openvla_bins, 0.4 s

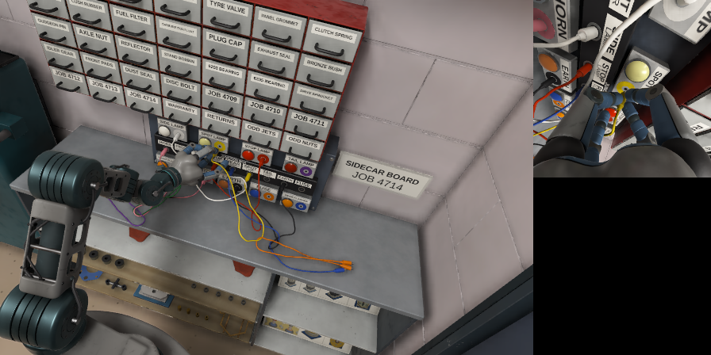R -174 -75 1073, 57 -44 70, 45 -54 -71, 5, tips 0 -12 157, 20 0 158, 0 12 157, -47 0 165. Base. Camera 1644, 14 -70 -70

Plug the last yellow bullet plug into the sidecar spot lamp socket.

130 124 133 126 128 128 0 128 128 128 128 128 128 128 128 128 128 128 128 128 128 128
